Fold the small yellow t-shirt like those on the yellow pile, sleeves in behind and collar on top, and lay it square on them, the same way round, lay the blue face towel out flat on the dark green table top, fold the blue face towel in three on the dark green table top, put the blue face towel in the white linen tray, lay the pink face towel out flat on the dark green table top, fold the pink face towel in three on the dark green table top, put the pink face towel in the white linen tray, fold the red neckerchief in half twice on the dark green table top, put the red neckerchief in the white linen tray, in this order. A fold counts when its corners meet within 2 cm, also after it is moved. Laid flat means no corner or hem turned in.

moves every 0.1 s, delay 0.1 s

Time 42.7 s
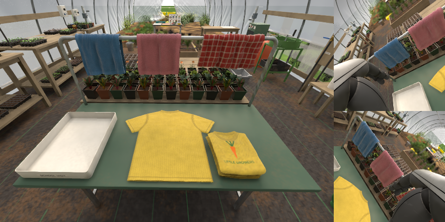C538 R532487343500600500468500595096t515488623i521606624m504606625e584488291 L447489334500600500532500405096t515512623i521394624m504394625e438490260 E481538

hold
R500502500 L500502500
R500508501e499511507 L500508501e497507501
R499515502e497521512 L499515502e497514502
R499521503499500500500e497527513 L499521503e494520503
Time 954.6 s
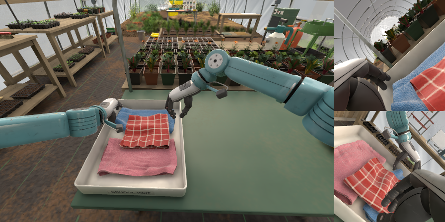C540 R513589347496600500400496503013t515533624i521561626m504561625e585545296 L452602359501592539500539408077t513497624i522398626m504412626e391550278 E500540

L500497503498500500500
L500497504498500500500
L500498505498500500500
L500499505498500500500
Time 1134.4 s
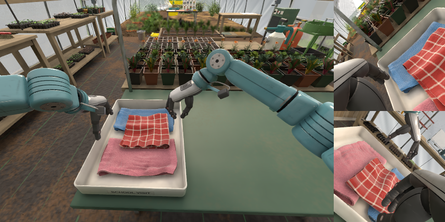C540 R514588346497600500400497504013t515533624i521561626m504561625e584554295 L450588335500600500500500400096t515512623i521395625m504394625e386533272 E500540

R524481487500510500500t500486500i500513500m500514500 L492481490
R529477484500513500500t500483500i500516500m500516500 L490478488
R531475483500513500500t500482500i500518500m500517500 L490476487
R531475483500513500500t500482500i500518500m500518500 L489476487499499500500
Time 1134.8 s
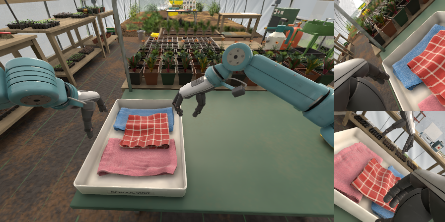C540 R523581341497600501402497518038t515520624i521574626m504574625e597551290 L447580331500600500499500400096t515512623i521395625m504394625e383531268 E500540

R531475483500514500500t500482500i500518500m500518500 L489476487
R531476483499514500500t501485500i500514500m500518500 L490476487e492492486
R529477484499512500500t500484499i500514499m500516500e515492488 L490477487e493491486
R526479486500511500500i500509498e523488480 L491480488
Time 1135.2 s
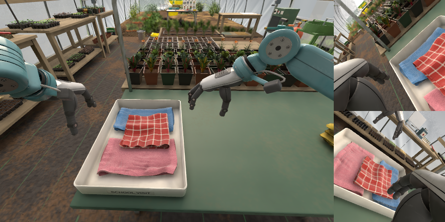C540 R537570334497600502407496537083t515498625i521596626m504596626e612546281 L442570325500600500500500400096t515512623i521395625m504394625e380528262 E500540

R521485489500509500500 L493485492
R515488492500506500500 L495489495
R507494496499503500500i500501500 L497494497
hold
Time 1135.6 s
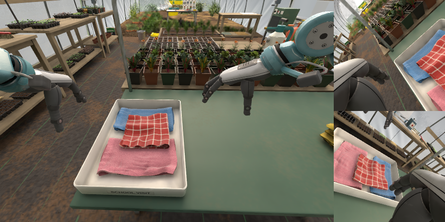C540 R546563329497600503413496549096t515488623i521605624m504606626e619542274 L439563321500600500500500400096t515512623i521395625m504394625e378526257 E500540

hold
hold
hold
hold
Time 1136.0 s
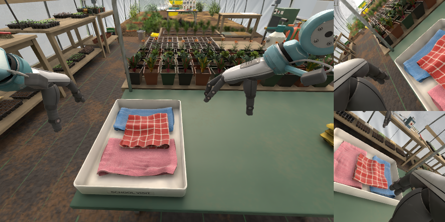C540 R546562328497600502413497550096t515488623i521606624m504607626e619542274 L439562321500600500500500400096t515512623i521395625m504394625e378526257 E500540

R500500500
hold
hold
hold
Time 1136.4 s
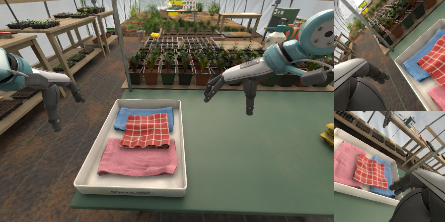C540 R546562328497600502413497550096t515488623i521606624m504607626e619542274 L439562321500600500500500400096t515512623i521395625m504394625e378526257 E500540

hold
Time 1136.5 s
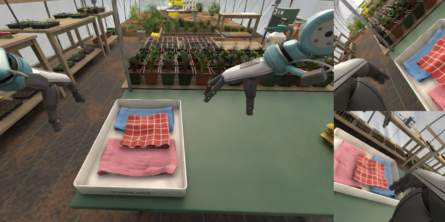C540 R546562328497600502413497550096t515488623i521606624m504607626e619542274 L439562321500600500500500400096t515512623i521395625m504394625e378526257 E500540

hold
hold
hold
hold
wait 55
done
